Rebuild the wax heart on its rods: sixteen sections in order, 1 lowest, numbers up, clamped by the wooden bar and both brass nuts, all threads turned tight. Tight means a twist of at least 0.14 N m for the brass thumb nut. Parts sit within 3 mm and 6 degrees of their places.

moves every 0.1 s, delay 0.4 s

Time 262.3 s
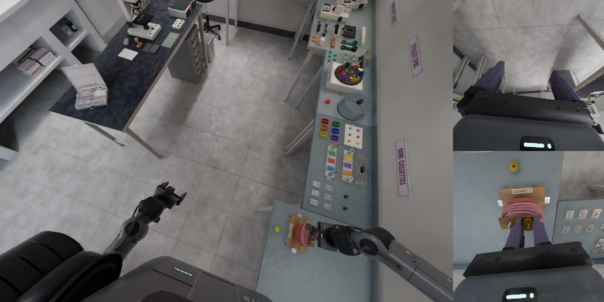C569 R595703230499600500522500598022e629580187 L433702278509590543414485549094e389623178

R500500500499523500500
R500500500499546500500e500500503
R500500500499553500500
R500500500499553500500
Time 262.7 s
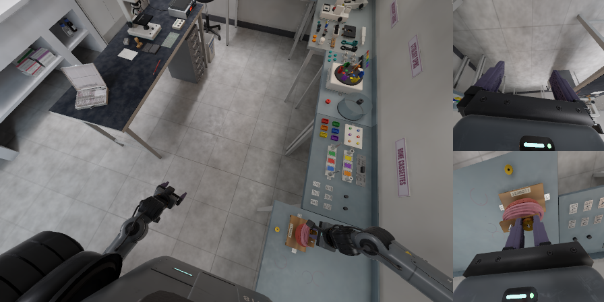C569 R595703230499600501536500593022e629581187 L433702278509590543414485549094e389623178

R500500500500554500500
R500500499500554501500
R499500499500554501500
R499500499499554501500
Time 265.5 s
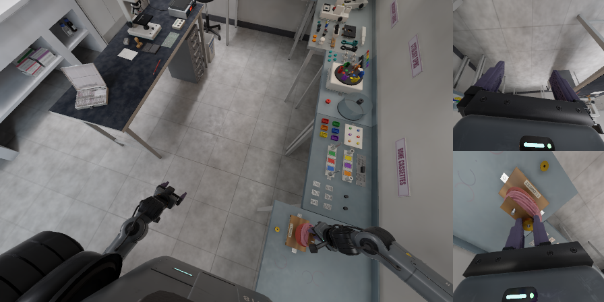C569 R595703229500600500443500582022e628584183 L433702278509590543414485549094e389623178

hold
hold
R500500500500496500500
R500500499500475500500
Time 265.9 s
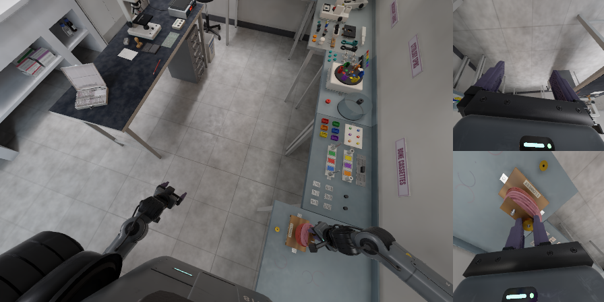C569 R595703229500600500444500583022e628584183 L433702278509590543414485549094e389623178

R500500500500453500500
R500500500500444500500
R500500500500441500500e501497504
R500500500500441500500
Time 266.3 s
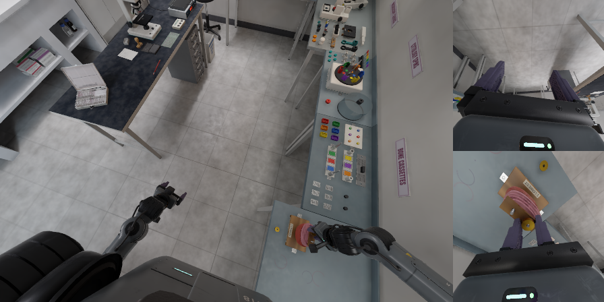C569 R595703230500600500438500578029e628584182 L433702278509590543414485549094e389623178

R500499501500441500500
R500500499500441500500
R500500499501441500500
R500500500501441500500
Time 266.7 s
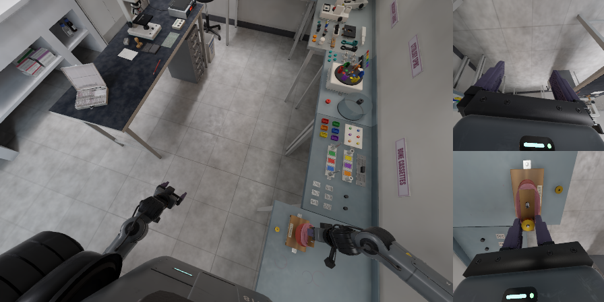C569 R595703230500600500400500505029e628584183 L433702278509590543414485549094e389623178

R500500500500441499500e501498504
R500500500500441499500
R500499500500441500500
R500500499500441500500
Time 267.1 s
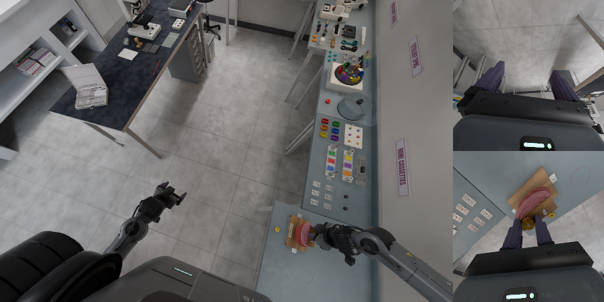C569 R595703230499600500434500425029e628583183 L433702278509590543414485549094e389623178

R500500500501445500471
R500500500500466500500
R500500500500488500500
hold
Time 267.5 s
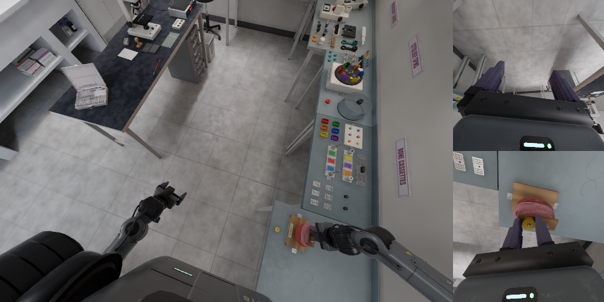C569 R595703230500600500517500402029e628583185 L433702278509590543414485549094e389623178

hold
hold
R500500501500502500500
R500500501500510500500
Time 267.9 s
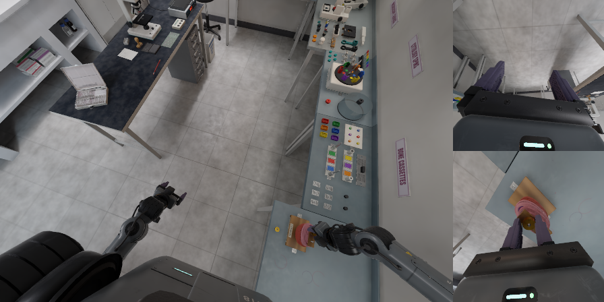C569 R595703230500600500556500417029e628582185 L433702278509590543414485549094e389623178

R500500501500517500500e500499503
R500500501500513500500
hold
R500500501500502500500
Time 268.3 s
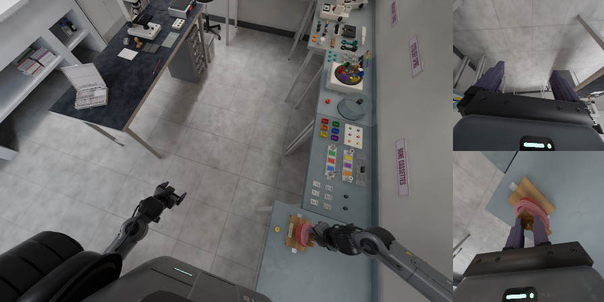C569 R595703230500600500554500416022e628582185 L433702278509590543414485549094e389623178

hold
R500500501500505500500
R500500501500521500500
R500500501500539500500
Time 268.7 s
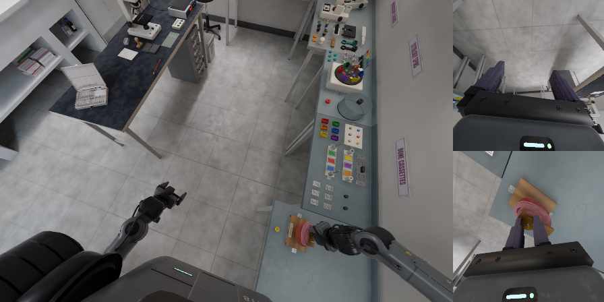C569 R595703230500600500542500409022e628582185 L433702278509590543414485549094e389623178

R500500501500548500500
R500500501500550500500
R500500500500551500500
R500500500500548500500
